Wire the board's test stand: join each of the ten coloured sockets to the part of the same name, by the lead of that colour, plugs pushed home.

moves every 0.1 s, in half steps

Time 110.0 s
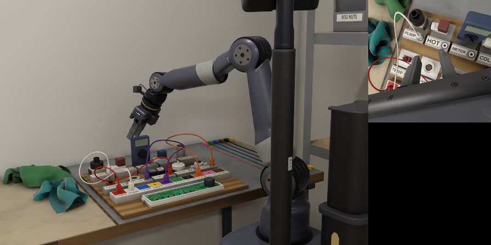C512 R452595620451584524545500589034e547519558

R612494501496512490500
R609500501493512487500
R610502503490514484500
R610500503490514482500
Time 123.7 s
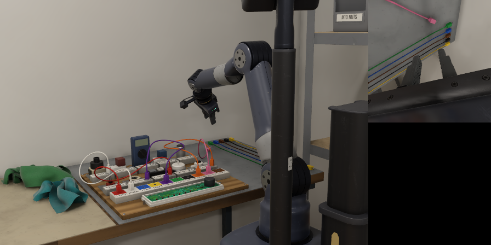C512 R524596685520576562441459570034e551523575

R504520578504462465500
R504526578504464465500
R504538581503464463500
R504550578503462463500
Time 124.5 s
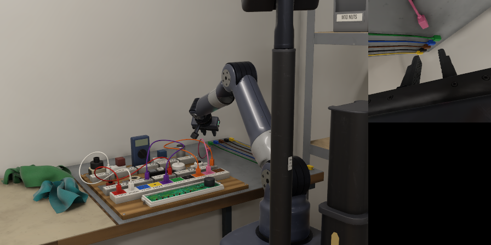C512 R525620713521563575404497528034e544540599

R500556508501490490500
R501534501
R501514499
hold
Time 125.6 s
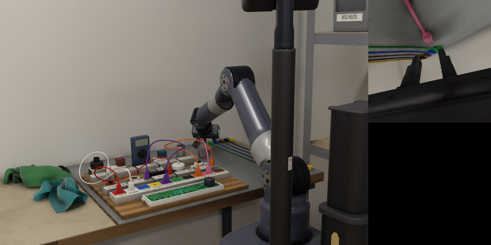C512 R526627714520562576403500526034e542544603

R500498497
hold
R501500499501498499491
R499512499507496499500
R494524500511494497500
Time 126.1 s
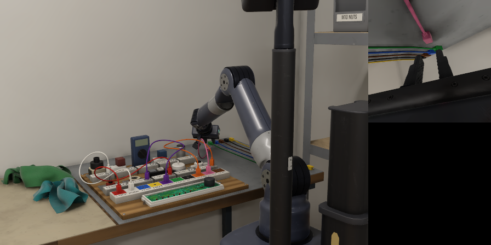C512 R525628714519561577403500524025e542544603

R493528499510494499500
R499526499
R500518500
R501512499
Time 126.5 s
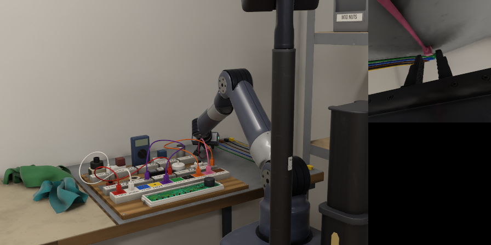C512 R524634714518557580402500522025e541547605

R501506499
R501502499
R501500499
R501500499500500500475
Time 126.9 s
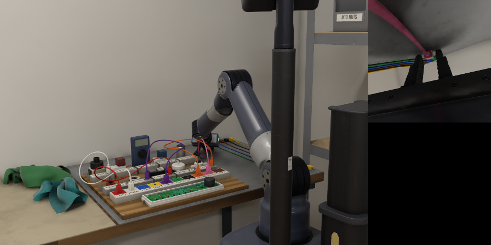C512 R524635714518557580402500522025e541547605

hold
hold
hold
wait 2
R501478499
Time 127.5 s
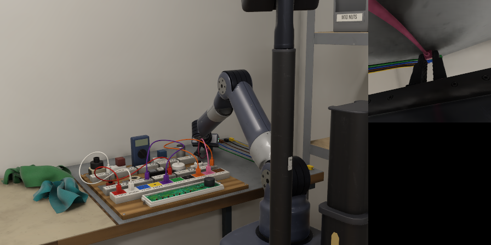C512 R524635714518557580402500522013e541548605

R501456496499502501500
R496436482494508511500
R490428467489516520500
R487428456484524527500
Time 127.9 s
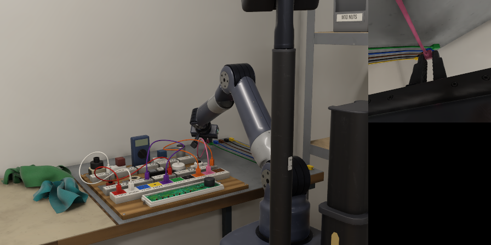C512 R523623711518562577404494528013e543541599

R483434449480530534500
R482444448480530537500
R483446449479532538500
R486450452479532538500
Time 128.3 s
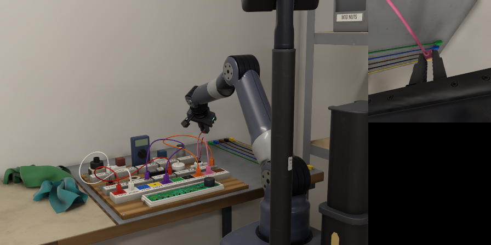C512 R520610700516576563417476551013e545534591

R484452456479532538500
R486452458479532538500
R487456459479530538500
R487454456480532540500
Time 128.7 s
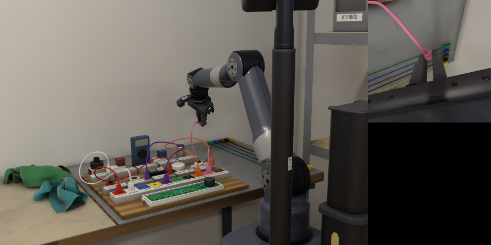C512 R516600691506588547441465573013e548530587

R487458456480530537500
R487460456480530537500
R486464455480532537500
R483468449479532538500
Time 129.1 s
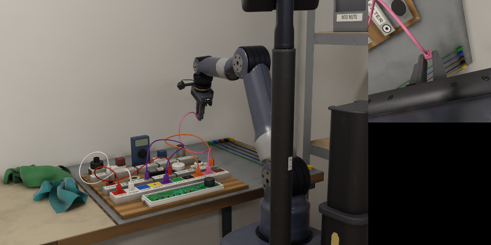C512 R513591682490593535471464588013e552527583

R482478445477530537500
R482496445479530538500
R482518448480532537500
R486542458480530537500
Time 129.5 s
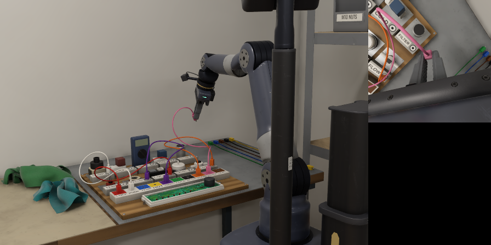C512 R509590672473593526498473596013e556523577

R490562467480530537500
R493578479479532538500
R494584486480530537500
R499584493484522527500
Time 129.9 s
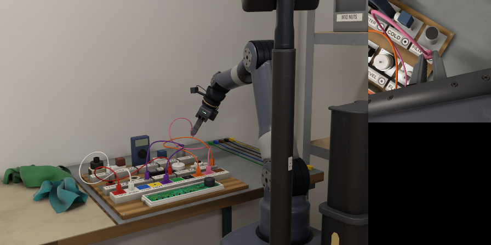C512 R507606665452585520529493596013e558523578

R500580497492514517500
R500558497497508508500
R500536497
R501514499
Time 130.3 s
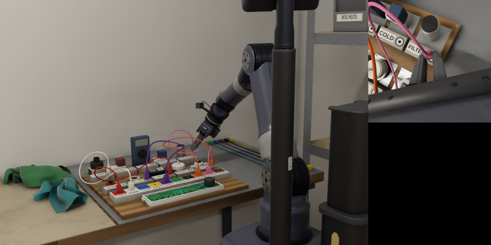C512 R507619665446582521536500593013e558526583

hold
hold
hold
hold
R501508499
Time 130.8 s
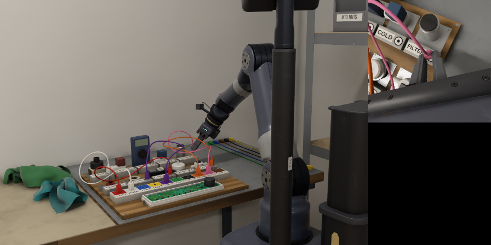C512 R507620665446582521536500593013e557526583

R501518499
R501520499
R500514497
R500514500
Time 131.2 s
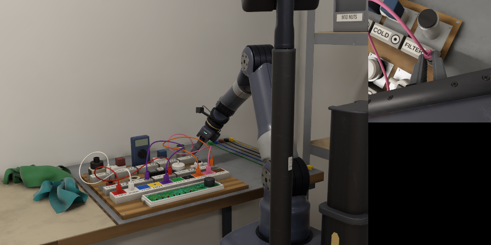C512 R507624665446582521536500593013e557527584

R500514500
R500510500
hold
R500508500
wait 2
